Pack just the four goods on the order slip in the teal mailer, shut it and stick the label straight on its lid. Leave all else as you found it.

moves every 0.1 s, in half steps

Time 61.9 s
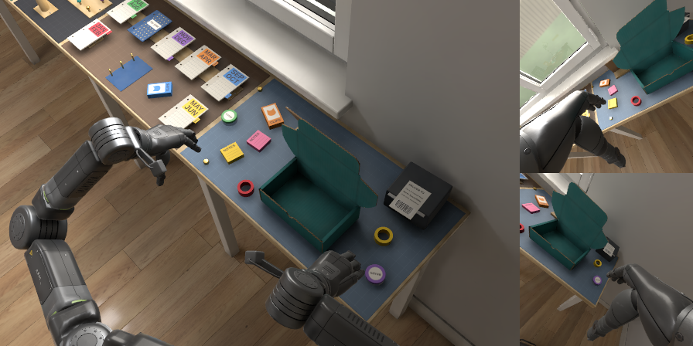C557 R510741339500600500565500576096t515488623i521606624m504606625r487607622l472604602e553705268 L431742414500600500435500424096t515512623i521394624m504394625r487393622l472396602e357742376

R501498496 L501496496
R501492496 L501492496
R499480496e496490499 L499480496e504492501
R499464496502500498500e494478499 L499464496502500498500e506480499
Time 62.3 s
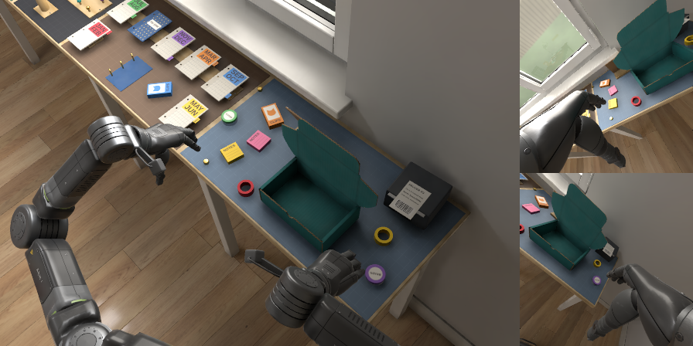C557 R510739339500600500565500576096t515488623i521606624m504606625r487607622l472604602e553704268 L431740414500600500435500424096t515512623i521394624m504394625r487393622l472396602e357741376

R497450495e491464495 L497448495e507466497
R499444494e491460495 L499442494e512462500
R499448496e491460493 L501446496e514462500
R502450498e491456493 L502448498e512460500
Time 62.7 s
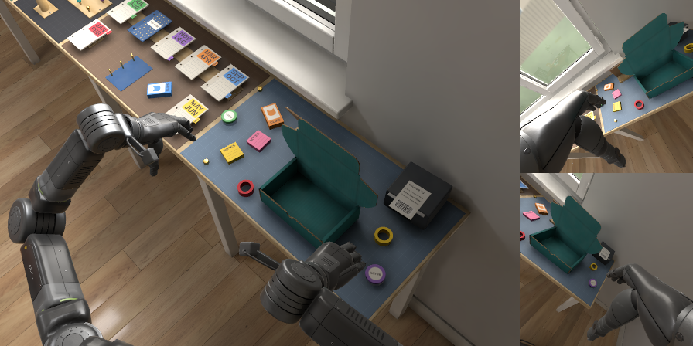C557 R509729338501600501565499576096t515488623i521606624m504606625r487607622l472604602e551697266 L431729413501600500435501424096t515512623i521394624m504394625r487393622l472396602e360734376

R502456498e491458493 L502456498e505458495
R500454498e493458493 L500454498e503456494
R500454498e493456493 L501452496e503456494
R500452498e491454493 L500450498e505456497
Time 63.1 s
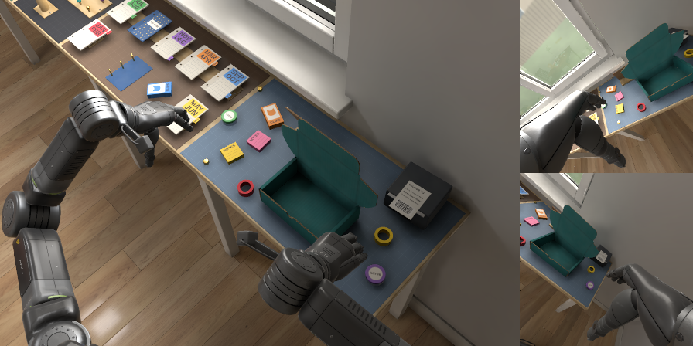C557 R509720339501600500565499576096t515488623i521606624m504606625r487607622l472604602e549688265 L431720413501600500435501424096t515512623i521394624m504394625r487393622l472396602e361726375

R503460496e495462495 L500460498e503462496
R503460496e495462495 L502462498e505464497
R502458498e495460495 L502456498e505460497
R500456498e494458497 L502454498e506460499
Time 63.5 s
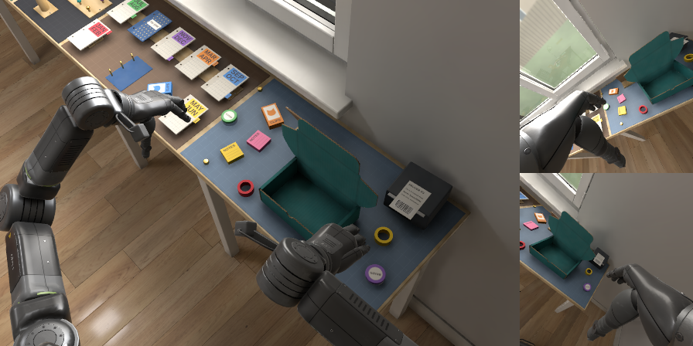C557 R510712339501600500565499576096t515488623i521606624m504606625r487607622l472604602e548680264 L431712414501600500435501424096t515512623i521394624m504394625r487393622l472396602e362718375

R500462498500500502500e496464499 L500460498500500502500e507464497
R500468498e498464500 L501468496e501466494
R502480498 L500480498
hold
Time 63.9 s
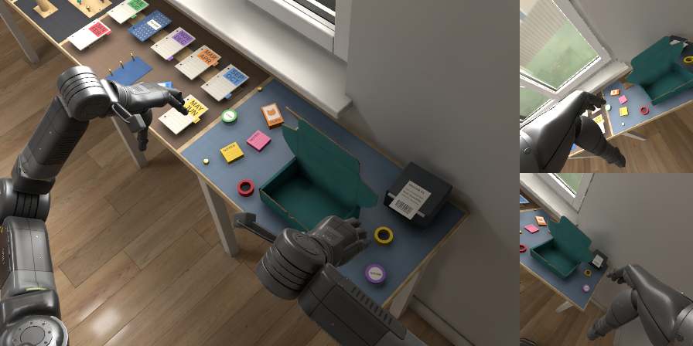C557 R510707339500600500565500576096t515488623i521606624m504606625r487607622l472604602e548673263 L431708414500600500435500424096t515512623i521394624m504394625r487393622l472396602e362711374

hold
hold
L501494496
hold
R501498496500500500500
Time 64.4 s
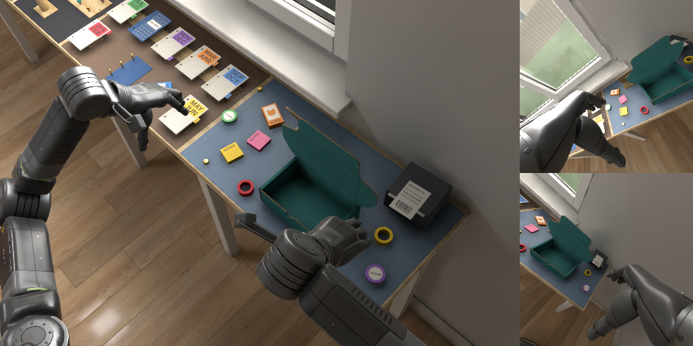C557 R510707339500600500565500576096t515488623i521606624m504606625r487607622l472604602e548674263 L431708414500600500435500424096t515512623i521394624m504394625r487393622l472396602e362712374

R498498498500500502500
R494502497499500506500
R489504494500500512500
R483508493499502520500e505504495
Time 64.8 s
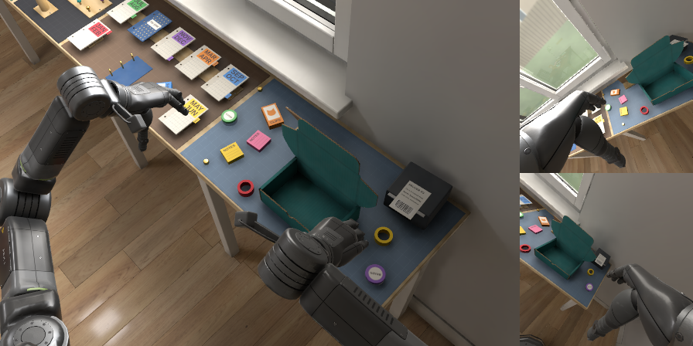C557 R508708339494600500565504576096t515488623i521606624m504606625r487607622l472604602e548675263 L431708414500600500435500424096t515512623i521394624m504394625r487393622l472396602e362712374

R475510490498504528500e505502493
R467512489499504534500e507508491
R459512488498504542500e512516488
R453510487497508548500e512516486
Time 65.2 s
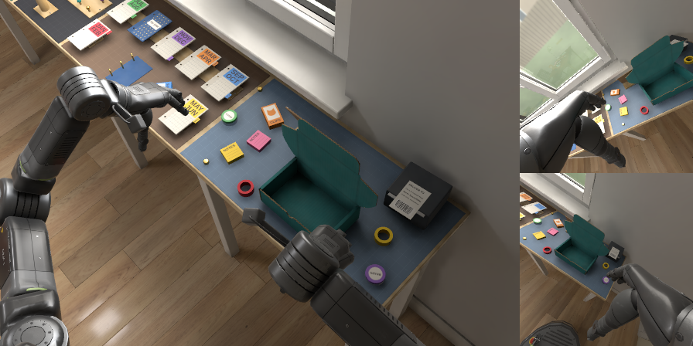C557 R500710337470595499564521574096t515488623i521606624m504606625r487607622l472604602e550676261 L431708414500600500435500424096t515512623i521394624m504394625r487393622l472396602e362712374

R448502484496512556500e513516484
R442496483494514564500e515520480
R438486481491516571500e515520478
R438472483488520577500e516520476
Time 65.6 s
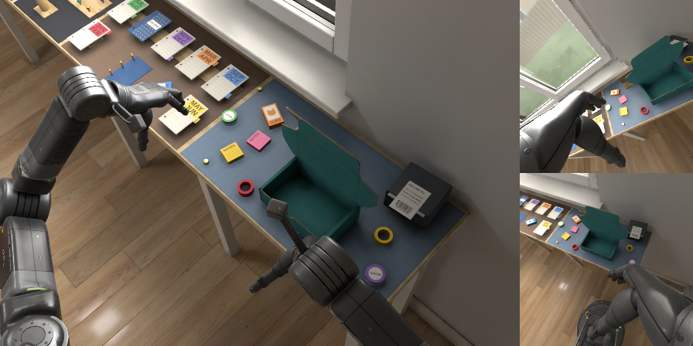C557 R487709335432573500555551566096t515488623i521606624m504606625r487607622l472604602e553680257 L431708414500600500435500424096t515512623i521394624m504394625r487393622l472396602e362712374

R442458483484524582500e518526472
R447444486481530588500e516526472
R457430490476532593500e517530470
R470416496471534597500e517532468
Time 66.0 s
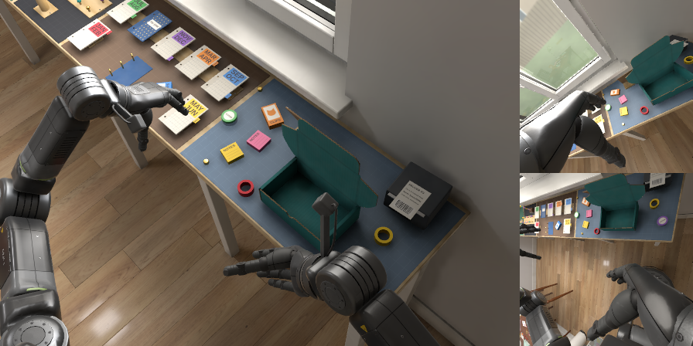C557 R476695333403523510525584548096t515488623i521606624m504606625r487607622l472604602e556685252 L431708414500600500435500424096t515512623i521394624m504394625r487393622l472396602e362712374

R488406500469536600500e515530466
R505398507464536602500e513528466
R524400514460534603500e515532466
R543406521458534603500e513530468
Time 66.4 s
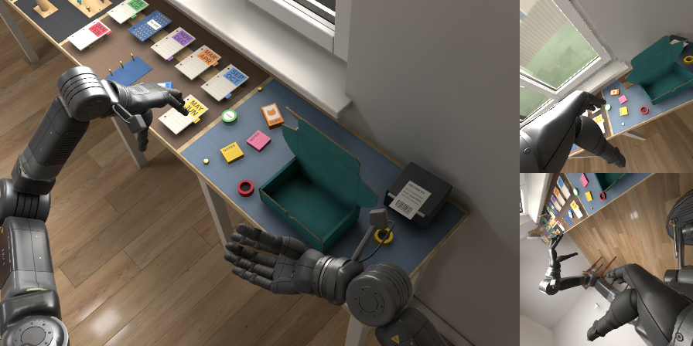C557 R478674337415462536470592525096t515488623i521606624m504606625r487607622l472604602e559690245 L431708414500600500435500424096t515512623i521394624m504394625r487393622l472396602e362712374

R565414528456534603500e509526469
R584428533454534604500e509528467 Le502504500
R602442537452534604500e509528465
R621470540447538607500e507532467
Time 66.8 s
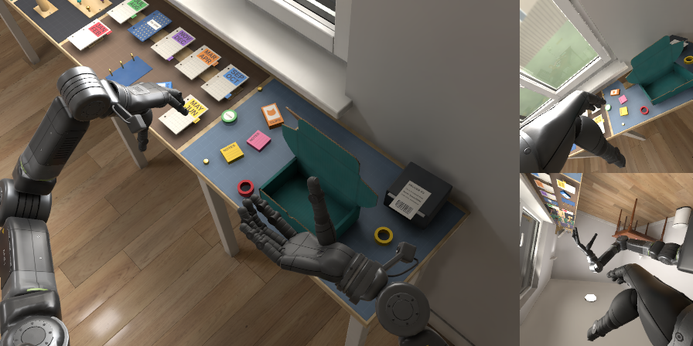C557 R497660345466436569419557514096t515488623i521606624m504606625r487607622l472604602e560695239 L431708414500600500435500424096t515512623i521394624m504394625r487393622l472396602e363712374

R641488541443542611500e505530466
R651510535443542613500e503530468
R650538525443542613500
R640558511445540607500
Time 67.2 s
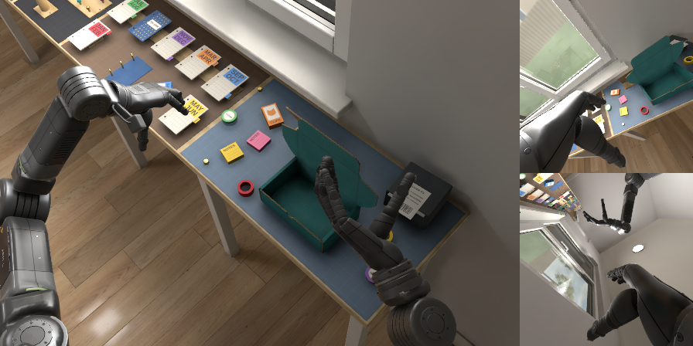C557 R529665353530467590405494530096t515488623i521606624m504606625r487607622l472604602e561701232 L431708414500600500435500424096t515512623i521394624m504394625r487393622l472396602e362712374

R624576496448538601500
R610590484449538598500
R591602471450536594500
R571606460450536590500e500522472
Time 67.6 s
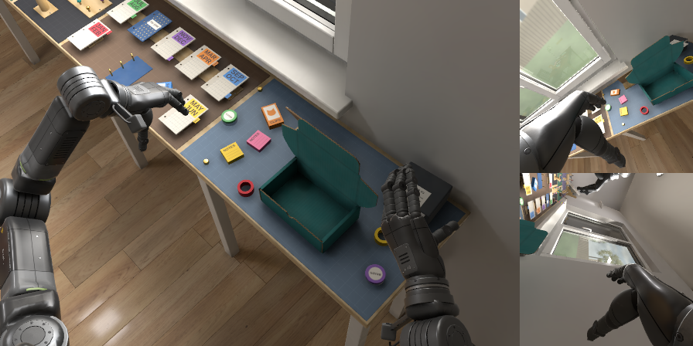C557 R550686349554528580434454560096t515488623i521606624m504606625r487607622l472604602e561706226 L431708414500600500435500424096t515512623i521394624m504394625r487393622l472396602e362712374

R552604451453534582500e498520475
R537604445454532576500e497522477
R523594439457530568500e498514475
R510592435458528564500e497516479
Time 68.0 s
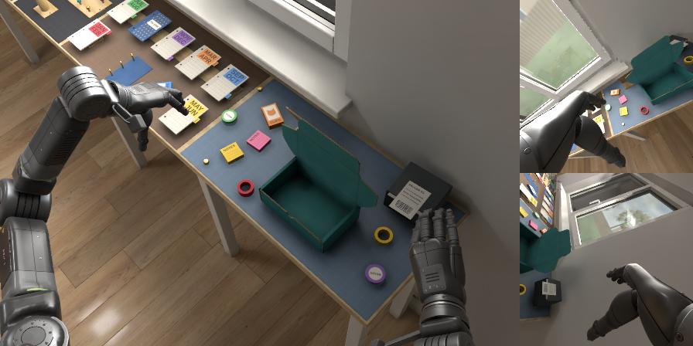C557 R556708338541574553475453585096t515488623i521606624m504606625r487607622l472604602e561710221 L431708414500600500435500424096t515512623i521394624m504394625r487393622l472396602e362712374

R502578436461526557500e497512481
R495566437464524549500e496508483
R491558440465522543500e498506486
R489550442468520538500e498506488
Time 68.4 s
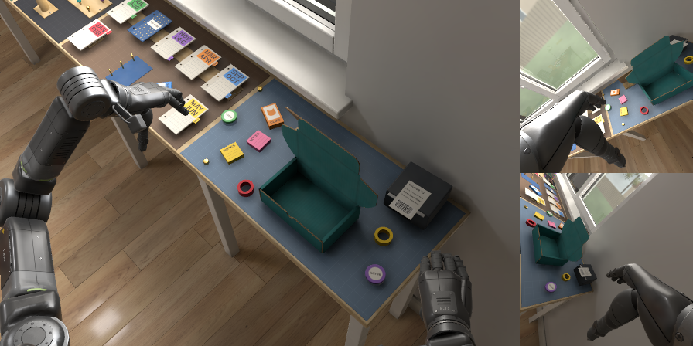C557 R554722324519594527504472596096t515488623i521606624m504606625r487607622l472604602e560712217 L431708414500600500435500424096t515512623i521394624m504394625r487393622l472396602e363712374

R487538450473516530500e498506490
R486532455478512525500e498506490
R487522464481510519500e499502492
R490516470486508514500e499502496
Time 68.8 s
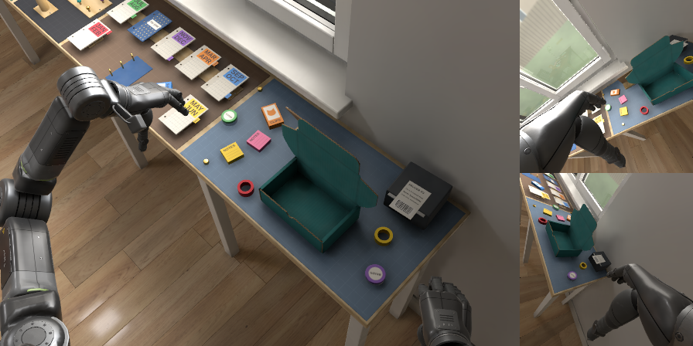C557 R551729316504599512515488598096t515488623i521606624m504606625r487607622l472604602e559713215 L431708414500600500435500424096t515512623i521394624m504394625r487393622l472396602e363712374

R495508481491506509500
R498504490495502505500
R499500496
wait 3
R500498498
R500496498
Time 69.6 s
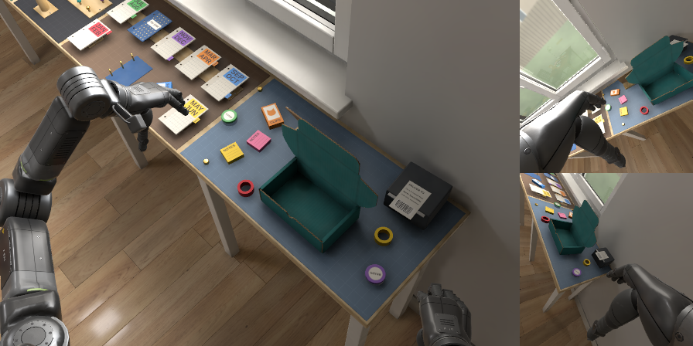C557 R551730314501600509517491598096t515488623i521606624m504606625r487607622l472604602e559714214 L431708414500600500435500424096t515512623i521394624m504394625r487393622l472396602e363712374

hold
hold
hold
B501502499
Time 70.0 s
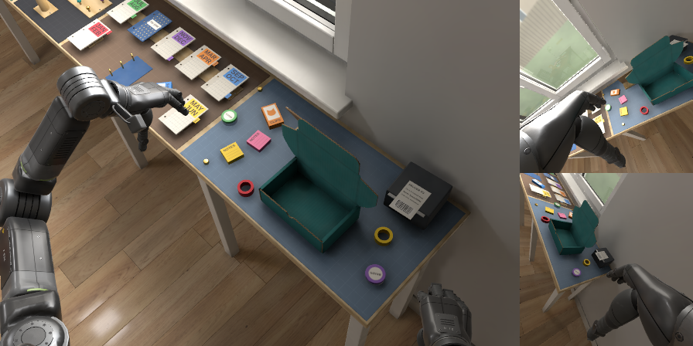C557 R551729314501600509517491598096t515488623i521606624m504606625r487607622l472604602e559713214 L431707414500600500435500424096t515512623i521394624m504394625r487393622l472396602e363712374

B505509498
B512520495
R497498504 B520531492
B526541489
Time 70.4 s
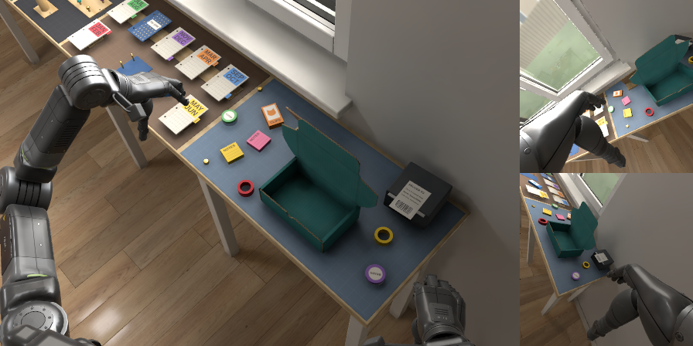C557 R548729320501600509519490598096t515488623i521606624m504606625r487607622l472604602e556713221 L431707422500600501434500425096t515512623i521394624m504394625r487393622l472396602e361712382

B530549487
B533554486
B535557485
B536557485
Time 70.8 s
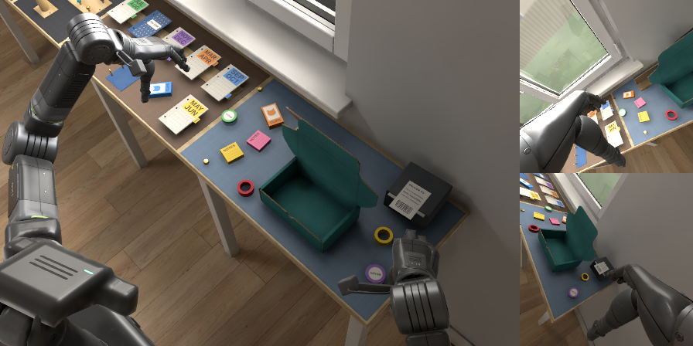C557 R542729342502600509523491597096t515488623i521606624m504606625r487607622l472604602e547713239 L429707449500600500431500427096t515512623i521394624m504394625r487393622l472396602e359712409

B535556485
B531550487
B527544488
B522535491
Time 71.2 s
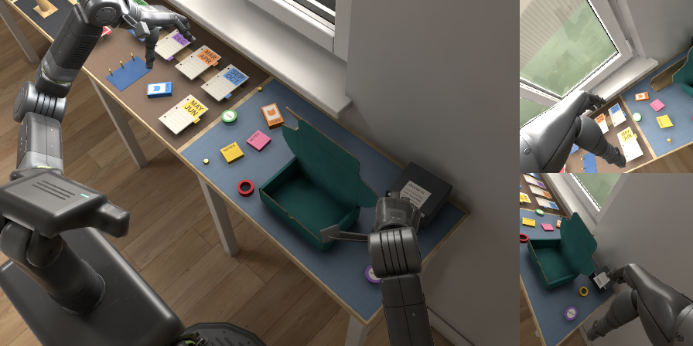C557 R538729362502600508526492596096t515488623i521606624m504606625r487607622l472604602e539713259 L429708473500600500429500430096t515512623i521394624m504394625r487393622l472396602e357712436

B516525493
B509514497
hold
hold
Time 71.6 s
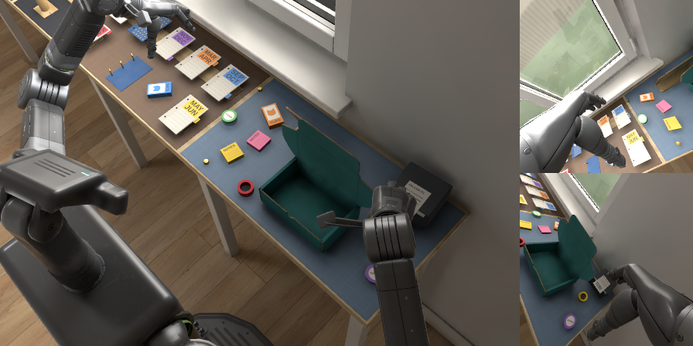C557 R538729366502600508527491596096t515488623i521606624m504606625r487607622l472604602e536713265 L429708477500600500428500431096t515512623i521394624m504394625r487393622l472396602e357712445

hold
hold
hold
hold
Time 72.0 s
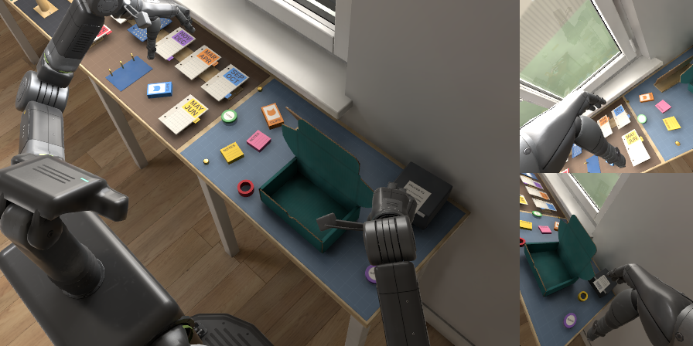C557 R538729365502600509527491596096t515488623i521606624m504606625r487607622l472604602e536713266 L429707477500600500428500431096t515512623i521394624m504394625r487393622l472396602e357712445

hold
hold
hold
L534520501496486501500
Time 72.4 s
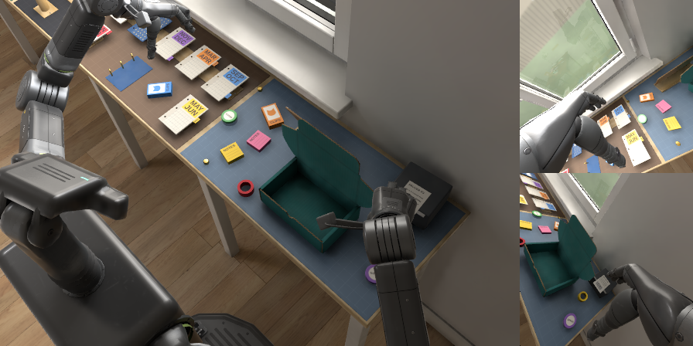C557 R538729365502600509527491596096t515488623i521606624m504606625r487607622l472604602e536713266 L429708477500600500428500430096t515512623i521394624m504394625r487393622l472396602e357712445

L568546506491474505500
L592562510487466506500
R502500500 L592560510487466506500
L590560507487464506500
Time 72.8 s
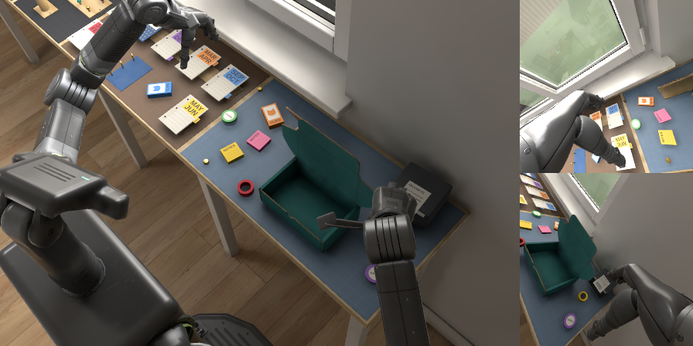C557 R538730366502600508527491596096t515488623i521606624m504606625r487607622l472604602e536713266 L446720479497599490446490417096t515512623i521394624m504394625r487393622l472396602e371716447

L586558507489464506500
L586558507489464506500
L584558509489466506500
L586560509489466504500
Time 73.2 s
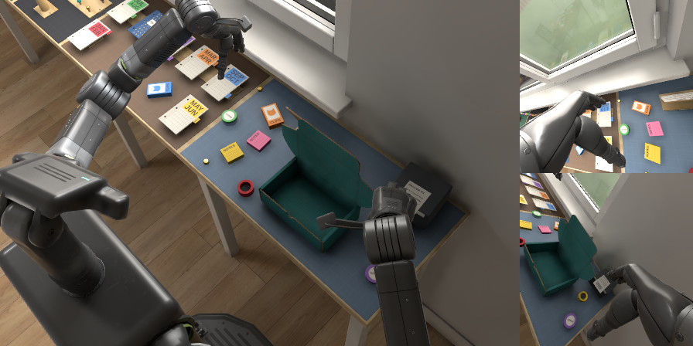C557 R538729365502600509527491596096t515488623i521606624m504606625r487607622l472604602e536713266 L463731480495598481468480407096t515512623i521394624m504394625r487393622l472396602e390718447

L588560509489466504500
L586560509489466504500
L586560509489466506500
L582556508489466504500
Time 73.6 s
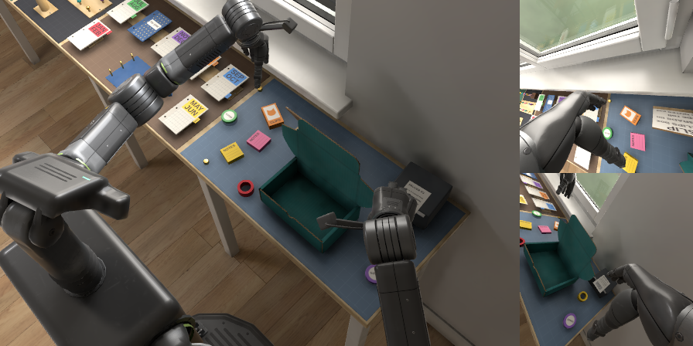C557 R538729365502600509527491596096t515488623i521606624m504606625r487607622l472604602e536713266 L481744482497596472491472405096t515512623i521394624m504394625r487393622l472396602e409718442

L578554508489468504500
L552538506493478503500
L522514501498490502500
hold
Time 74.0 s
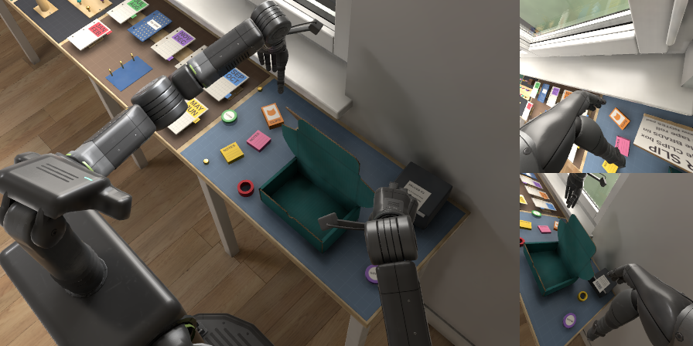C557 R538730365502600509527491596096t515488623i521606624m504606625r487607622l472604602e536713266 L490750482498594467504467406096t515512623i521394624m504394625r487393622l472396602e425713435

hold
hold
hold
L498500500
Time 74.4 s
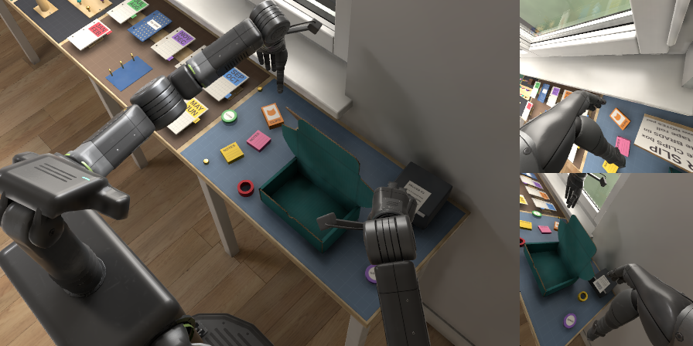C557 R538729365502600509527491596096t515488623i521606624m504606625r487607622l472604602e536713265 L490750483499595468504468405096t515512623i521394624m504394625r487393622l472396602e425713435

hold
hold
L494496499
hold
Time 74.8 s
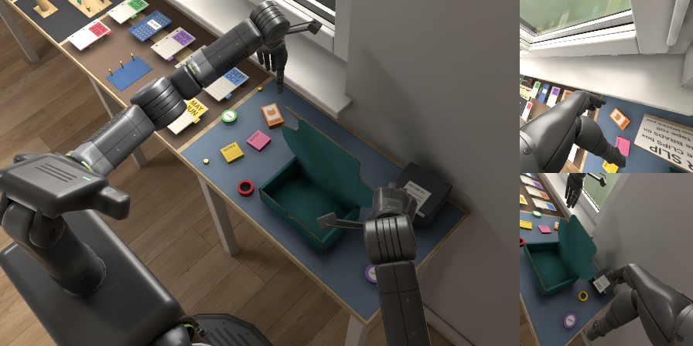C557 R538730365502600509527491596096t515488623i521606624m504606625r487607622l472604602e536713265 L490750482499595468504468405096t515512623i521394624m504394625r487393622l472396602e424713435

hold
hold
R500538498498514502500t500504501i500496501m500496500r500496500l500497502 L492514499505522495500t500496501i500504501m500504500r500505500l500503502
R504580499496526501500t500510501i500490501m500490500r500490500l500493504 L486530498509544491500t500490501i500510501m500510500r500510500l500507504
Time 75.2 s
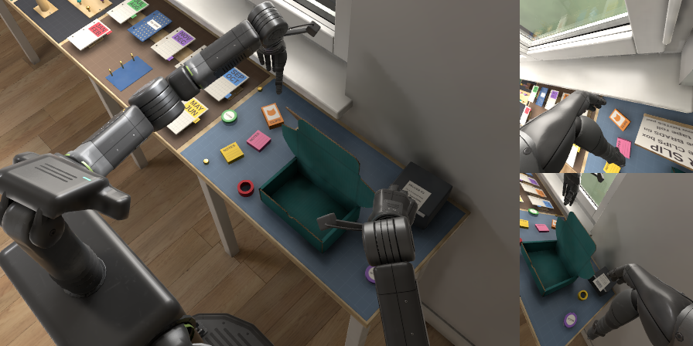C557 R538734365502600508532492594096t515490624i521603625m504604625r488604622l472603603e536714265 L489752482498595470495470405096t515510624i521397625m504396625r488396622l472397603e423715436

R504608499495534503500t500505501i500497501m500497500r500494500l500495502 L480542501512556490500t500495501i500503501m500503500r500506500l500505502
R504606499496534501500t500508502i500497501m500497500r500494500l500495502 L482538501514558490500t500492502i500504501m500503500r500506500l500505502e430546520
R504608499495534503500t500503500i500496500m500496500 L482540501514558490500t500497500i500504500m500504500
R504606499494534501500i500496500r500497500 L482540499512556490500i500503500
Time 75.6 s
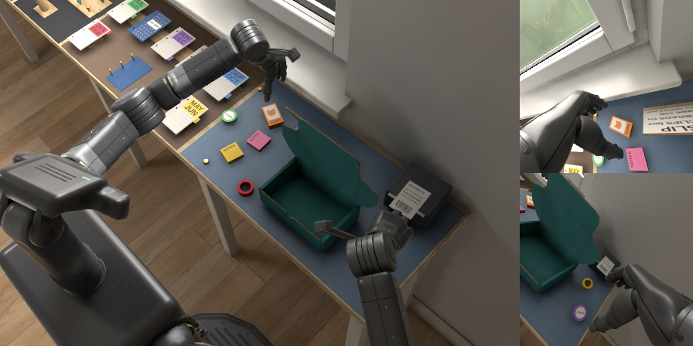C557 R540756365501600504553496585082t515499625i521595626m504597625r488596622l473593608e534721264 L486760483494598480457479412082t515501625i521405626m504403625r488404622l473407608e409725440

R507606497493536503500i500499499m500496500 L482540497512556490500i500501499
R506602499496534501500t500501500m500499500 L482538499512556490500t500498500
R505598497496528501500t500507501i500497500m500497500 L482540499512558490500t499500500m500501500
R500584498498518500500t499500500i500499500m500499500e490532511 L482540499512558490500
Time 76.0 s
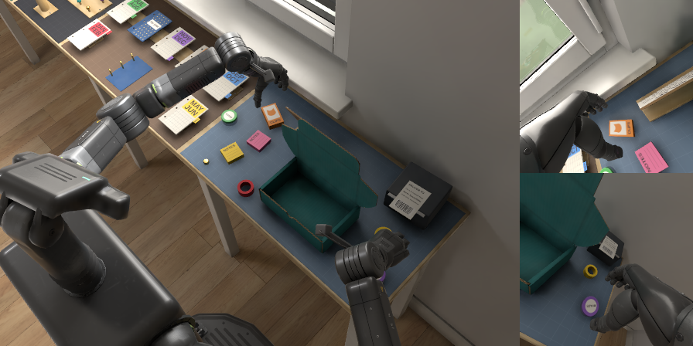C557 R541776364500600500570500571077t515502625i521594626m504594625r488596622l473593608e532731267 L483768484495599490425489434081t515500625i521405625m504405625r488404622l473407608e398732441

R500552498498510500500t500498500 L480540499514558490500t500501500
Rt500496499m500501500 L480540499512554490500
L484544500509544491500
L488550500507532493500
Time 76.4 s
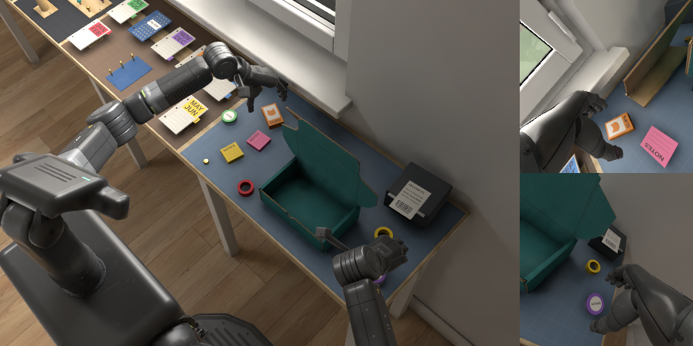C557 R541781364500600500572500569081t515499624i521594626m504594625r488596622l473593608e531733268 L480777484499600499407499463081t515501625i521405625m504405625r488404622l473407608e390737440

L494536499505518497500
hold
hold
L498496500500500500500
hold
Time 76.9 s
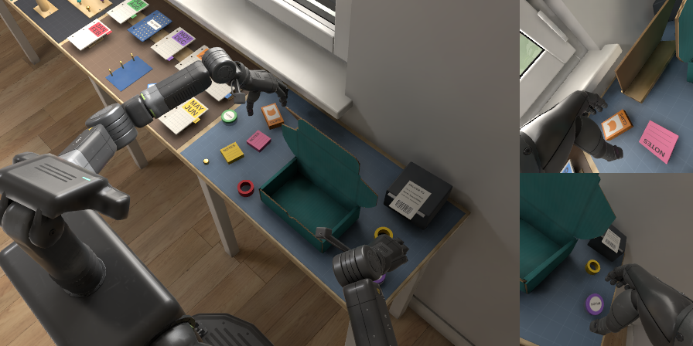C557 R541780364500600500572500570081t515498624i521594626m504595625r488596622l473593608e531733268 L479781484500600500405500468081t515501625i521405625m504405625r488404622l473407608e389739439

hold
L498498498
R500508498t500507500i500495500m500494500r500495500l500493501 L501508496506500501500
R501528496t500512500i500489500m500489500r500489500l500488501 L503526494517502507500
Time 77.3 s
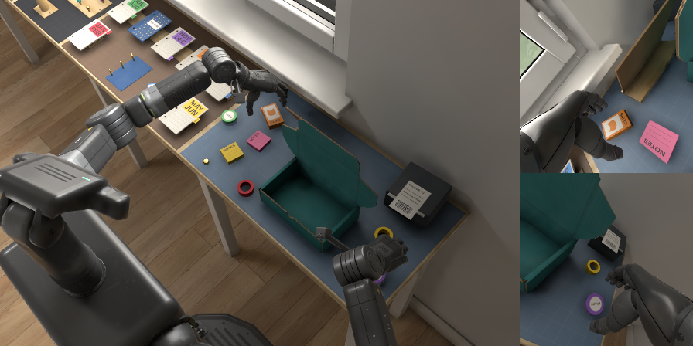C557 R541781364500600500572500570078t515500624i521593626m504593625r488594622l473590609e531733268 L479781484500600501405500468081t515501625i521405625m504405625r488404622l473407608e389739439

R501544496t500513500i500489500m500488500r500488500l500488500 L505542495519502507500
R498550498t500512500i500489500m500488500r500488500 L503550494514502504500
R498544498t500511500i500489500m500488500r500488500 L500546498
R496534499t500501500i500499500m500499500r500494500 L498536498
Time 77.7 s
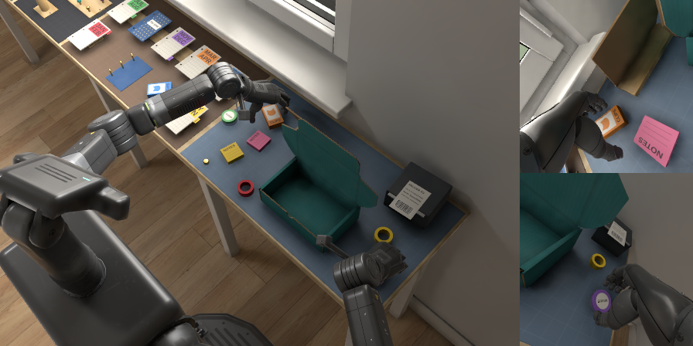C557 R541790364500600500572500570047t515516624i521578626m504577625r488578622l473578609e529736268 L480790484497599510405500469081t515501625i521405625m504405625r488404622l473407608e389742437

R498520500t500506499i500497499m500499499r500495500l500497500 L498520500
Rt501511498i500495499m500498499r500496500l500495500
Ri500493499m500496499r500498500l500497500
R500498498t500509499m500495500r500497500l500497500
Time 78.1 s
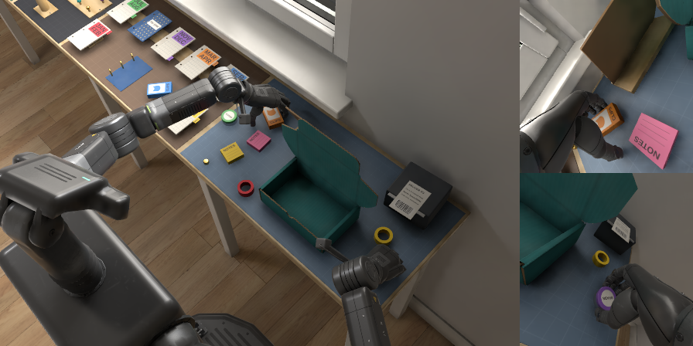C557 R541793364500600500572500570041t516520624i521575625m504577625r488573622l473574609e529738268 L480793484497599510405500469081t515501625i521405625m504405625r488404622l473407608e389743437

Ri500495499
Rt500509499m500494499
Ri500494500r500498500l500498500
Rt500510499
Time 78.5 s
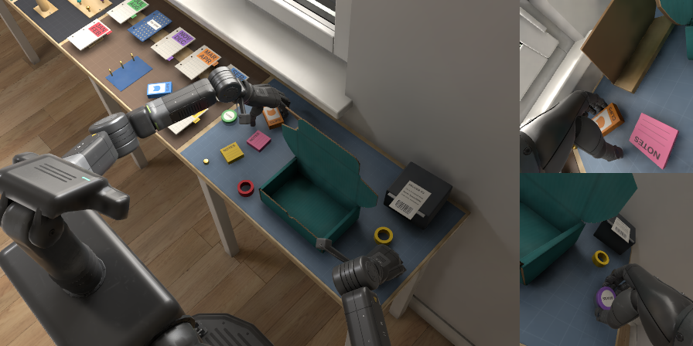C557 R541793364500600500572500570040t516520624i521574625m504576625r488570622l473572609e529738268 L480793484497599510405500469081t515501625i521405625m504405625r488404622l473407608e389743437

R500482498
R498456498
R498448500
R496468499
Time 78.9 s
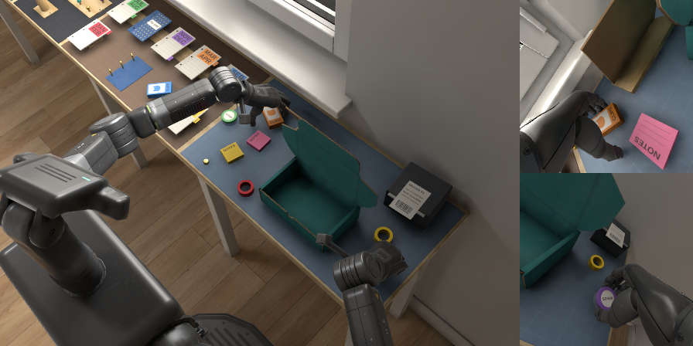C557 R541786364500600500572500569040t515520624i521574626m504576625r488569622l473571609e530736267 L480793484497599510405500469081t515501625i521405625m504405625r488404622l473407608e389743437

R498490500
hold
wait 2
Rt500509498i499496499
L500498498
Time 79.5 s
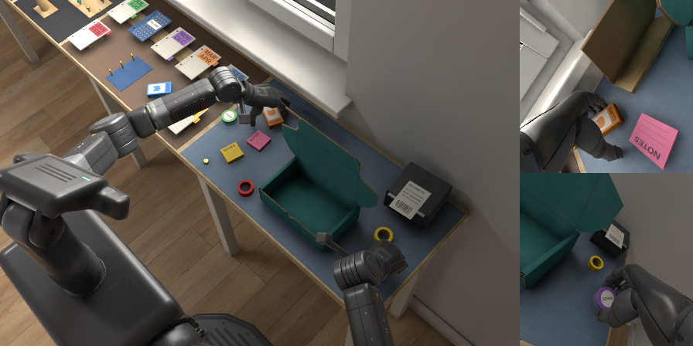C557 R541786364500600500572500570040t515520624i521574625m504576625r488569622l473571609e530735267 L480793484497599510405500469081t515501625i521405625m504405625r488404622l473407608e389743437

R498498500
Rt500510498 L500496498
R498498500i500495499
hold
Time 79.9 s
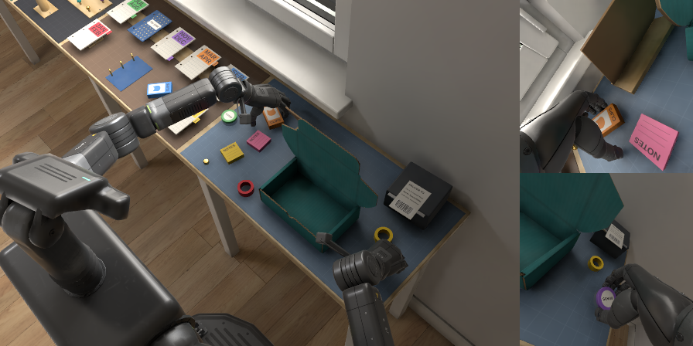C557 R541786364500600500572500570040t515520624i521574625m504576625r488569622l473571609e530735268 L480793484497599510405500469081t515501625i521405625m504405625r488404622l473407608e389743437

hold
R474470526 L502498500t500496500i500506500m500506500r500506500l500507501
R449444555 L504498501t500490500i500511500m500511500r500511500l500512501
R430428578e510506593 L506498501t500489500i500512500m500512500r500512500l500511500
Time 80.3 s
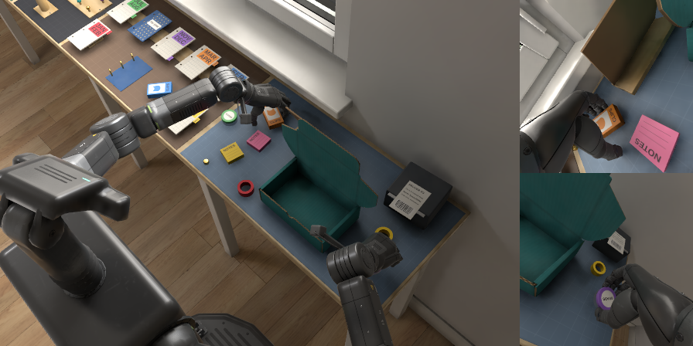C557 R537781369500600500572500570040t515520624i521574625m504576625r488569622l473571609e531736273 L481793484497599510405500469071t515497625i521411625m504411625r488410622l473415610e390743437

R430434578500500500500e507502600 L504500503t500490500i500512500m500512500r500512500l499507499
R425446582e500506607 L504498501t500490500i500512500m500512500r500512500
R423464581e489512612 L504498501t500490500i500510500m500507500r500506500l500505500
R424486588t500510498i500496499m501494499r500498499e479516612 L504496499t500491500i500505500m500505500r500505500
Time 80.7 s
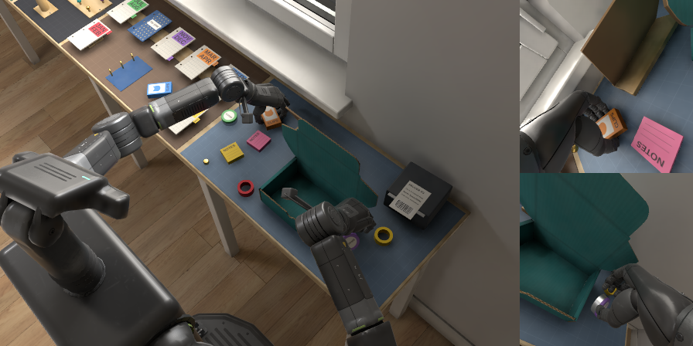C557 R523771385500600500572500570029t515527623i521570624m504572624r488570622l473571609e531738294 L482793484497599510405500469044t515484625i521426625m504425625r488425622l472423609e391743437

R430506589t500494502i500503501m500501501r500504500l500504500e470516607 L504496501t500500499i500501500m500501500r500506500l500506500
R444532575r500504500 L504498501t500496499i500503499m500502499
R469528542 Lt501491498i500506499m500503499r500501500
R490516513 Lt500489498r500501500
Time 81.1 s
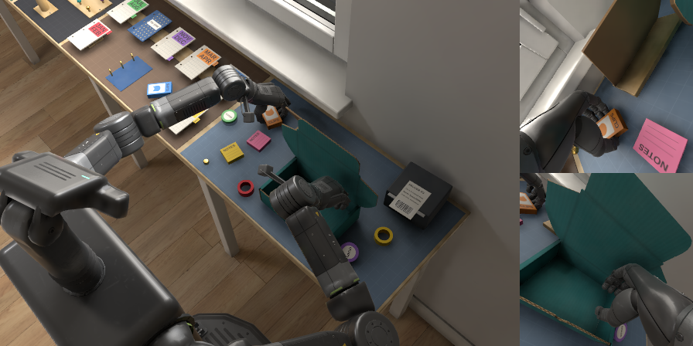C557 R512775400500600499572500570036t515522625i521572625m504573625r488573622l473575609e525741311 L483793485497599510405500469042t516484624i521427625m504427625r487428622l472429609e393743437

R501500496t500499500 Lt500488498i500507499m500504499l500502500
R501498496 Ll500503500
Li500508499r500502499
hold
